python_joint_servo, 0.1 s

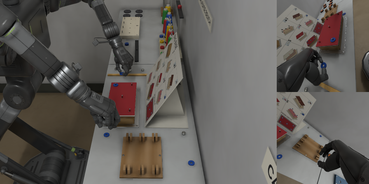R joints -14 143 -20 130 21 -12 118, 379 -369 193, 0 0 -100, 100 0 0, 18, tips 15 30 125, 24 63 125, 6 63 125, -10 40 66, -22 39 59. L joints 83 60 -110 120 58 -34 22, 388 163 50, 0 0 -100, -62 78 1, 9, tips 18 -29 107, 18 -63 108, 7 -44 64, -10 -41 58, -21 -41 52. Torso joints 314. Base. Camera 525 -1117 862, -4 81 -58, 100 3 -2
right.servo_j([-0.246, 2.492, -0.348, 2.273, 0.358, -0.210, 2.068])
right.gripper.move(0.018)
right.move_thumb(0.015, 0.030, 0.125)
right.move_index(0.024, 0.063, 0.125)
right.move_middle(0.006, 0.063, 0.125)
right.move_ring(-0.010, 0.040, 0.066)
right.move_little(-0.022, 0.039, 0.059)
left.servo_j([1.454, 1.041, -1.924, 2.089, 1.013, -0.586, 0.384])
left.gripper.move(0.009)
left.move_thumb(0.018, -0.029, 0.107)
left.move_index(0.018, -0.063, 0.108)
left.move_middle(0.007, -0.044, 0.064)
left.move_ring(-0.010, -0.041, 0.058)
left.move_little(-0.021, -0.041, 0.052)
torso.move(0.314)
base.move(0.000, 0.000, 0.000)

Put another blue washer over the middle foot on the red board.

right.move_little(-0.021, 0.039, 0.058)
left.servo_j([1.397, 0.877, -1.796, 2.130, 0.817, -0.793, 0.738])
left.gripper.move(0.000)
left.move_thumb(0.018, -0.034, 0.104)
left.move_index(0.019, -0.056, 0.105)
left.move_middle(0.007, -0.045, 0.063)
left.move_ring(-0.010, -0.041, 0.057)
left.move_little(-0.021, -0.041, 0.051)
